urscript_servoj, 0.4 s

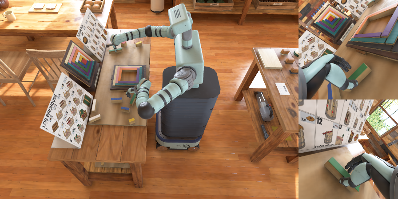R joints 57 49 -41 74 70 -121 138, 604 -392 845, 0 0 -100, 30 -96 0, 26, tips 12 21 105, 18 60 105, 3 59 106. L joints 82 68 -93 138 52 -77 112, 405 143 861, 0 -1 -100, -96 28 0, 35, tips 13 -16 104, 18 -63 106, 4 -63 105. Torso joints 219. Base. Camera 256 1052 2048, 2 -60 -80, -100 -3 -1
servoj([0.9964, 0.8586, -0.7137, 1.2928, 1.2242, -2.1121, 2.4153]) # right
rq_move(172) # right
set_thumb([0.012, 0.021, 0.105]) # right
set_index([0.018, 0.060, 0.105]) # right
set_middle([0.003, 0.059, 0.106]) # right
servoj([1.4266, 1.1863, -1.6300, 2.4169, 0.9057, -1.3368, 1.9584]) # left
rq_move(146) # left
set_thumb([0.013, -0.016, 0.104]) # left
set_index([0.018, -0.063, 0.106]) # left
set_middle([0.004, -0.063, 0.105]) # left
set_torso([0.219])
set_base([0.000, 0.000, 0.0000])

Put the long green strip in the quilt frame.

servoj([0.9929, 0.8552, -0.7168, 1.2868, 1.2153, -2.1006, 2.4106]) # right
rq_move(218) # right
set_thumb([0.013, 0.029, 0.105]) # right
set_index([0.018, 0.054, 0.105]) # right
set_middle([0.003, 0.050, 0.105]) # right
rq_move(145) # left
set_thumb([0.013, -0.015, 0.104]) # left
set_base([0.000, 0.000, -0.0001])
